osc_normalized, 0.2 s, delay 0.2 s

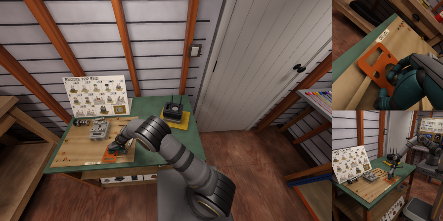R 323 440 9, -10 0 -99, 8 100 -1, 10, tips 14 23 91, 15 55 91, 5 37 63. Base. Camera 17 155 744, 65 -4 -76, -6 -100 0

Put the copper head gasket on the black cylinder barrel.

[0.000, 0.000, 0.000, 0.000, 0.000, 0.000, 0.87, -0.001, 0.007, 0.000, 0.001, -0.008, 0.000, 0.000, 0.000, 0.000, 0.000, 0.000, 0.000]
